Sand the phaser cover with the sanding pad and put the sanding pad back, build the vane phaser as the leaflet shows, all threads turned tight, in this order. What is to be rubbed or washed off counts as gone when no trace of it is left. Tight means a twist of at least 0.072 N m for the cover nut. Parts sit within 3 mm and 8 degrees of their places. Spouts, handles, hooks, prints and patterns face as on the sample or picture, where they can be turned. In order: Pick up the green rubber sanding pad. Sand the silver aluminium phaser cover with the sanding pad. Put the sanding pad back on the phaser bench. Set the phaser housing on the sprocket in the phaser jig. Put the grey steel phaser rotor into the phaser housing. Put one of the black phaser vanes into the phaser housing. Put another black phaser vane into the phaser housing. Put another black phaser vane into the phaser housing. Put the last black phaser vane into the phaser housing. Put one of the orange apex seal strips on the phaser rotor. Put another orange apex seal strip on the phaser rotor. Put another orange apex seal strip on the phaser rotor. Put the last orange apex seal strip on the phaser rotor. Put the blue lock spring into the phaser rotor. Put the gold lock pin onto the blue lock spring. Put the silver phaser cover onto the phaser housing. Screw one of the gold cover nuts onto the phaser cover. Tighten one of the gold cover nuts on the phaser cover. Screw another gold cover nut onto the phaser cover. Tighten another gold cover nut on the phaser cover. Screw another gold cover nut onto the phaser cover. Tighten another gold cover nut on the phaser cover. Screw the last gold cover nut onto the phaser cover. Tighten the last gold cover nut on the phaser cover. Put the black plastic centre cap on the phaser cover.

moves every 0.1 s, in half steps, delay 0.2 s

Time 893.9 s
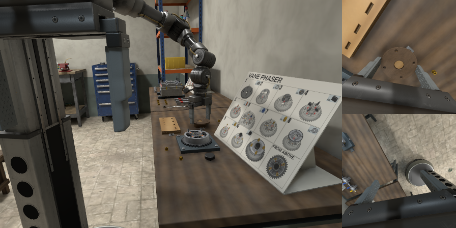C516 R473517300500600500400500510110e427427267 L532582500499600500581500558093e509473541

L498456488499502498500e508472506
L494444470
L489444438500504500500
L483454408501506502500
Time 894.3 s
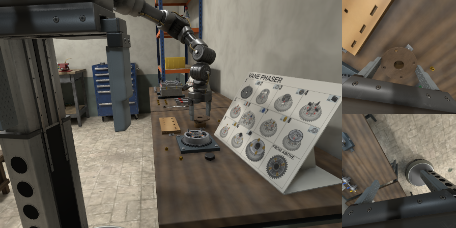C516 R473517300500600500400500510110e427428267 L532577499500600500582500557093e509470542

L481472388501508502500
L477488383500508500500
L477496383500506500500e541516404
L477498383500506500500
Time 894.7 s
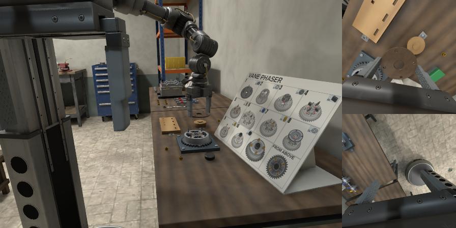C516 R473517300500600500400500510110e427428267 L528569480500600500584500554093e515468534

L479500389500508500500
L479502395500508500500
L484504417
L488508439500504500500
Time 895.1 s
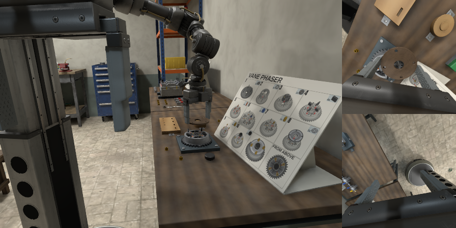C516 R473517300500600500400500510110e427427267 L524569457500600500587500550093e522472514

L493516467
L498520488
L500516500
hold
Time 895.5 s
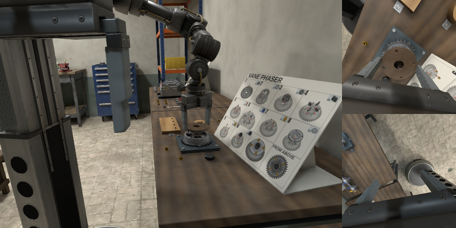C516 R473517300500600500400500510110e427427267 L522571446500600501588500548093e524476501

hold
hold
hold
L499500503498500501500
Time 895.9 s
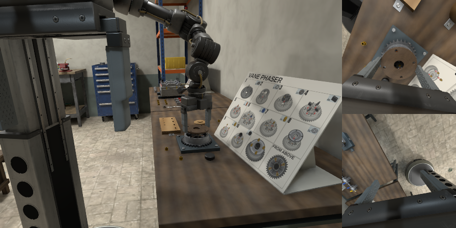C516 R473517300500600500400500510110e427427267 L522573446500600501588500548093e523477500

L499504503
L499506503
L500508500
L500510500
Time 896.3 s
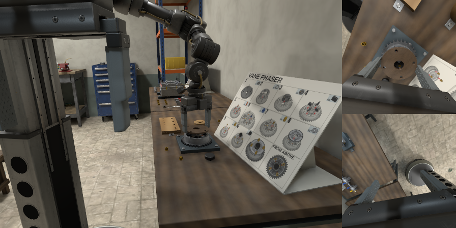C516 R473517300500600500400500510110e427427267 L521573446500600500588501548093e523477501

L500510500
L500510500
L500508500
L498508501
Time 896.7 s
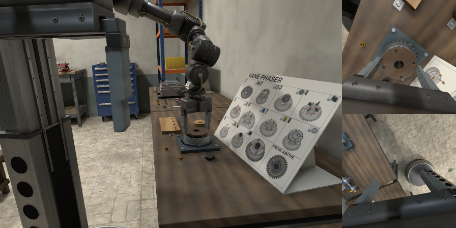C516 R473517300500600500400500510110e427427267 L522575446500600500588500548093e523478501

L500506500
hold
hold
hold
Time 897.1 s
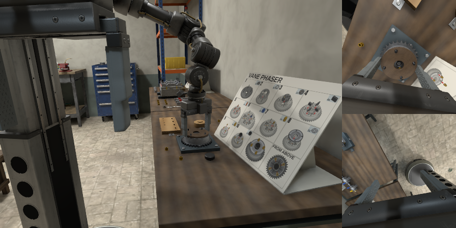C516 R473517300500600500400500510110e427427267 L522577446500600500588500548093e522480501

L498500501500498500517
hold
L500500500500500500500
hold
hold
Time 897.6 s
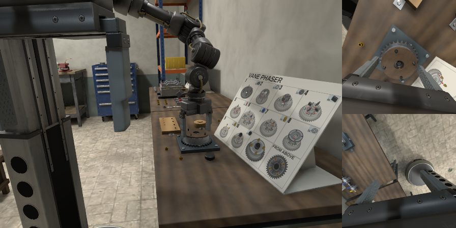C516 R473517300500600500400500510110e427427267 L521577446500600500588500548110e522480501

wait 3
L500492500
L500482500
L497468497
L493460492500496500460
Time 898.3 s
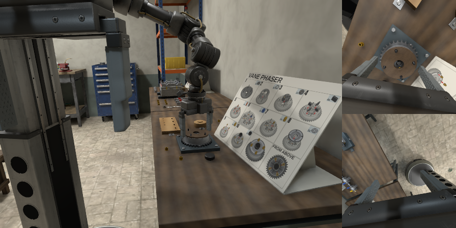C516 R473517300500600500400500510110e427427267 L522576446500600500588500548110e522480501

L484466472500490500460
L472478450500486500460e512486447
L460490427502480499500e510492418
L454496414502476499460e508488400
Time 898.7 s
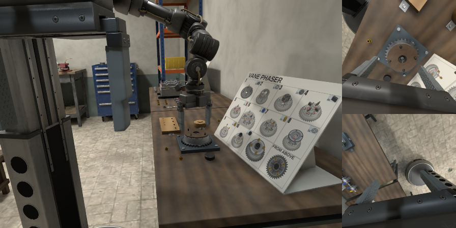C516 R473517300500600500400500510110e427427267 L519569443500600499585500552103e524476500

L451500411500474500460e501492398
L453500417500474500460e494498407
L460504431500478500467e486514427
L470512449500484500500e482522447
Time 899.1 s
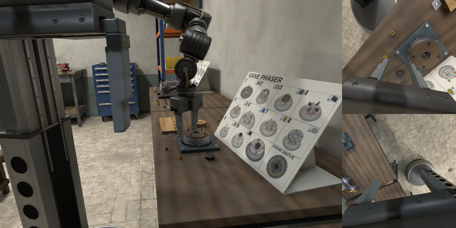C516 R473517300500600500400500510110e427427267 L510568426500600500576500565050e525474481

L484526472500490500500e483524470
L493542486e484528484
L499550496e485530494
L500550500
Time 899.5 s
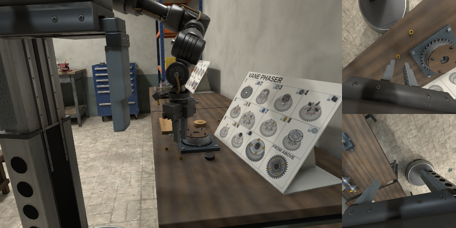C516 R472517300500600500400500510110e427427267 L505572417500600501568499573024e522478469

L500538500
L498526501e487524506
L500512500
hold
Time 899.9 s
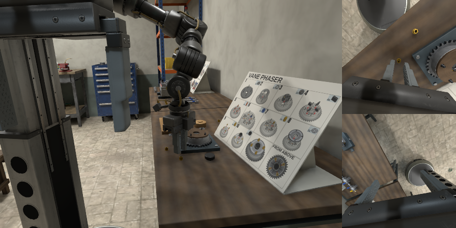C516 R473517300500600500400500510110e427427267 L505581416500600501568500573024e519484468

hold
L501500502
hold
L500502500500506500500
L502504499498518501500
L502508499498528501500
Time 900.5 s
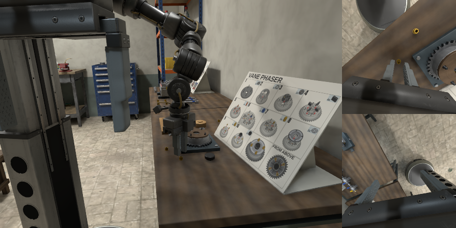C516 R473517300500600500400500510110e427427267 L505582416500600500569500573024e518486469

L504514499500532500500
L502518499500526500500
L502520499499514498500
L500518500
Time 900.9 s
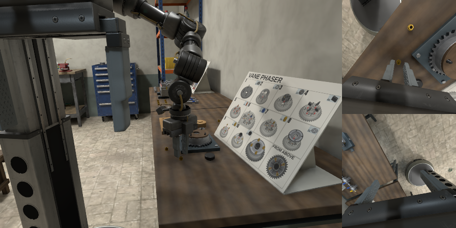C516 R473517300500600500400500510110e427427267 L505584416500600500581500559024e518486468

hold
L500502500
hold
L499500503500500500497
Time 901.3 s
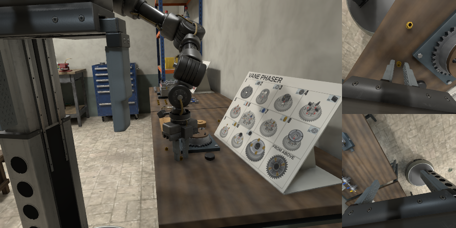C516 R473517300500600500400500510110e427427267 L505587416501600500583500555024e517487468

L498500501
hold
L500500500500500500497
L500500500500500500497
hold
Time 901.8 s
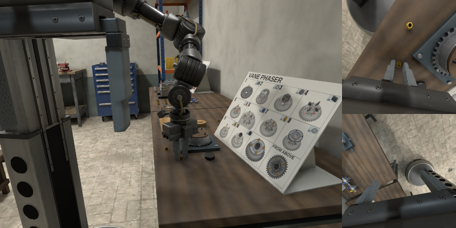C516 R473517300500600500400500510110e427427267 L505587416501600500583500555020e517487468

L500500500500500500497
hold
L500498500500500500497
hold
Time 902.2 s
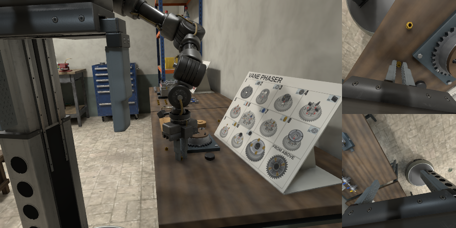C516 R473517300500600500400500510110e427427267 L505587416501600500583500555015e517487468

L500500500500500500497
hold
L500500500500500500497
hold
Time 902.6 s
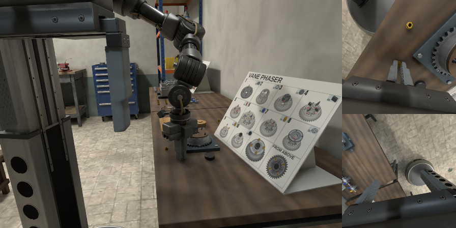C516 R473517300500600500400500510110e427427267 L505587416501600500583500555010e517487468

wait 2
L500492500
L501480502
L502458506500498500500
L504440511500494500500e524462515
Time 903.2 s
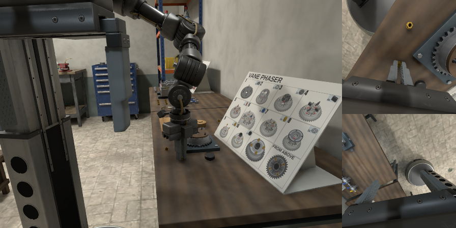C516 R473517300500600500400500510110e427427267 L505587416501600500583500555009e517487468

L510428524500484500500
L517428538501476502500
L524450553501468502500
L526474559500464500500
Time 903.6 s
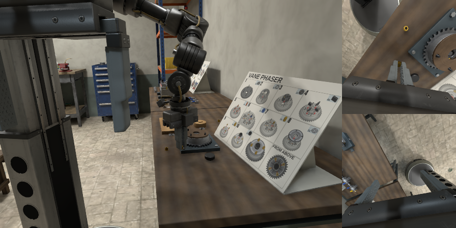C516 R473517300500600500400500510110e427427267 L506576418501600500580500560009e521480471

L528490564500462500500
L527498561500462500500
L525504555500466500500
L519508544500472500500e499498547
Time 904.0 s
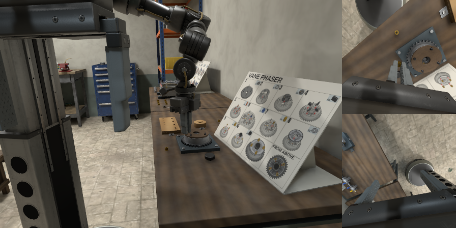C516 R473517300500600500400500510110e427427267 L511568429501600500564500577009e524477484

L513514527500484500500
L506518513
L501514502500498500500
hold
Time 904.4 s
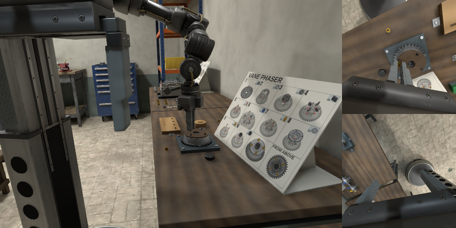C516 R473517300500600500400500510110e427427267 L516570439500600500548500588009e524477494

hold
hold
hold
L498502501
L498504501501502502500
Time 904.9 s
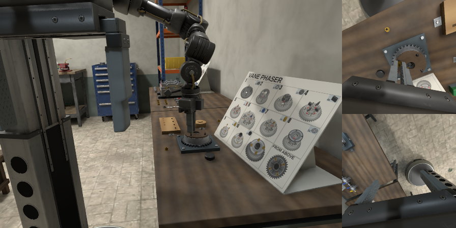C516 R473517300500600500400500510110e427427267 L516572439500600500547500588009e524478494

L498506501
L500508500
L500510500
L500508500
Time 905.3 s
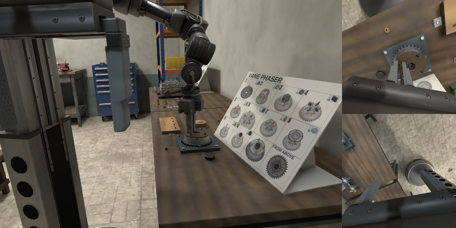C516 R473517300500600500400500510110e427427267 L515573439500600500547500588009e524478494

L500506500
L500500500
hold
hold
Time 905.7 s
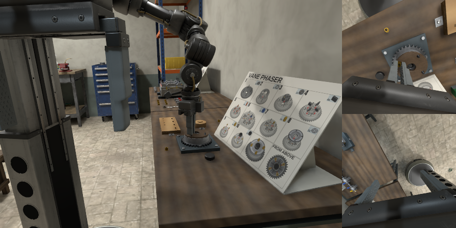C516 R472517300500600500400500510110e427427267 L515574439500600500547500588009e523479493

hold
hold
L500502500500548500495
L500504500500598500500
L500504500500624500500e512474485
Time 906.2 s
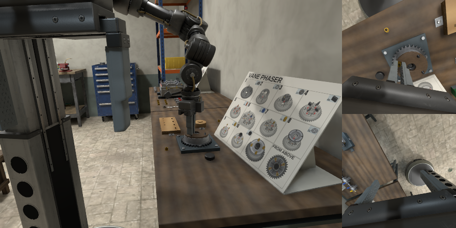C516 R472517300500600500400500510110e427427267 L515574439500600500547500588009e523479493

L500504500500624500500
L500504500500624500500
L500504500500624500500e511472482
L500504500500624500500
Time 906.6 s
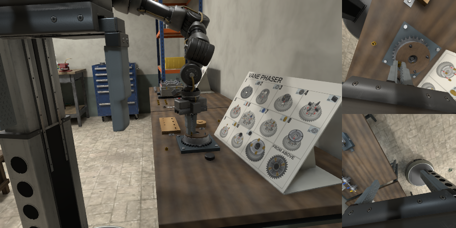C516 R472517300500600500400500510110e427427267 L515574439500600500595500531009e525474491

L500504500500626500500e511468477
L500504500500626500500
L500504500500620500500
L502504499500592500500e502492493
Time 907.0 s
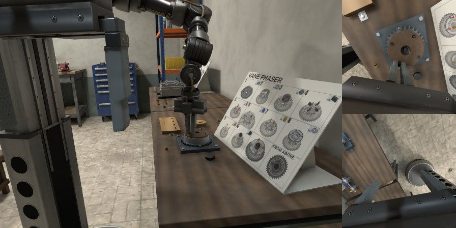C516 R472517300500600500400500510110e427427267 L515574439500600500585500448009e527469487

L502504499500564500500
L502504499500546500500
L502504499500542500500
L502504499498542501500
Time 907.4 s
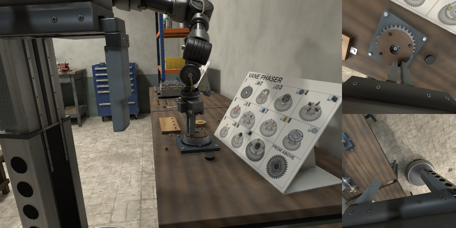C516 R472517300500600500400500510110e427427267 L515574439500600500534500406009e528465485

L502504499498546501500e498508507
L502504499500572500500e498510505
L502504499500602500500e498510505
L502504499500620500500e500500500
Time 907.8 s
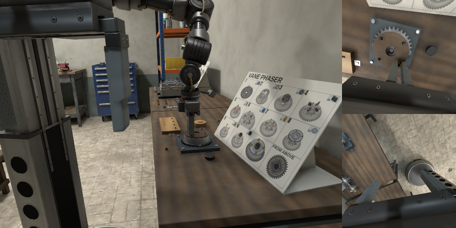C516 R472517300500600500400500510110e427427267 L515574439500600500505500400009e528465484

L502504499500624500500e499504503
L502504499500626500500e499504503
L502504499498624501500e500502500
L502504499498626501500e501498497
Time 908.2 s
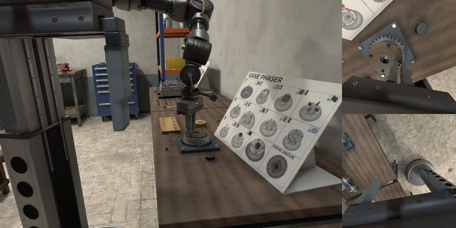C516 R472517300500600500400500510110e427427267 L515574439500600500433500426009e528465484

L502504499500626500500e501498496
L502504499500626500500e498504501
L500504500500618500500
L500504500500592500500e501498496
